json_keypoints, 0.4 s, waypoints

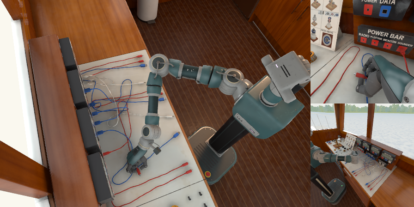R 597 -167 831, 18 49 -85, 96 -28 4, 12, tips 18 28 106, 17 66 108, 6 43 74, -10 40 66, -22 39 59. Base. Camera 745 -10 1985, -35 -30 -89, -76 64 8
{"arm": {"points": [575.5, -226.2, 933.5, 581.4, -162.6, 830.6, 612.0, -171.4, 831.9], "thumb": [17.5, 27.9, 106.5], "index": [17.4, 66.0, 107.6], "middle": [5.9, 43.5, 73.8], "ring": [-9.8, 40.0, 65.8], "little": [-21.7, 39.4, 59.2]}, "base": [0.0, 0.0, 0.000]}

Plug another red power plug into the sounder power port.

{"arm": {"points": [574.7, -226.5, 918.0, 581.2, -163.2, 815.1, 611.9, -172.1, 816.5], "thumb": [17.2, 27.7, 106.3], "index": [17.3, 66.3, 107.3], "middle": [5.8, 43.0, 73.4], "ring": [-10.1, 40.3, 65.3], "little": [-21.5, 39.5, 59.3]}}
